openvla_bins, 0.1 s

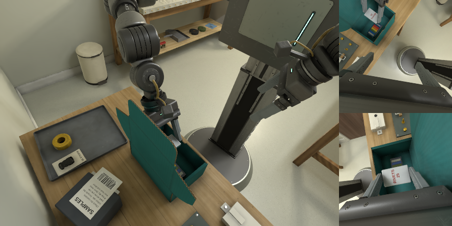R -4 89 579, 26 87 41, -76 45 -47, 69. L 235 -29 511, -45 45 77, 44 -64 63, 110. Base. Camera 1468, 8 -65 -75

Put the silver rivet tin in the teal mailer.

129 136 132 128 128 128 149 128 128 128 128 128 128 255 128 128 128
